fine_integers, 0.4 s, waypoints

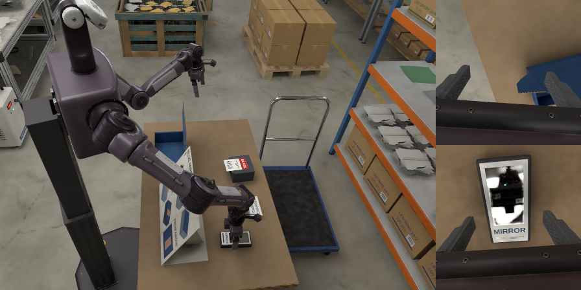R 449 -380 44, 0 0 -100, -39 -92 0, 100. L 612 314 317, 12 -10 -99, -64 -77 0, 110. Base. Camera -20 -963 1288, 37 62 -69, 88 -46 6
44863,-38050,4409,30776,-6289,-49,9960,61207,31358,31746,28924,-10501,2328,11000,0,0,0

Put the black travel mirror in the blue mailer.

45456,-38372,1759,30766,-6296,22,9960,61136,31374,31769,28917,-10500,2325,11000,3,0,0
